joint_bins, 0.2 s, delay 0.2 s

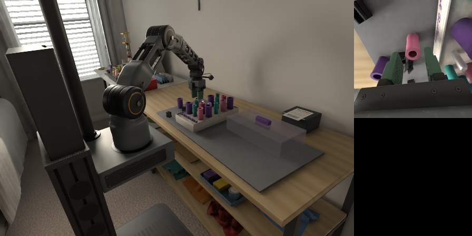R joints -23 49 77 0 55 21, 571 212 90, 0 -1 -100, 3 -100 1, 41. Torso joints 480. Base. Camera -175 -673 510, 50 75 -43, 81 -59 -8

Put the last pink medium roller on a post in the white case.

128 136 128 128 120 128 110 128 128 128 128
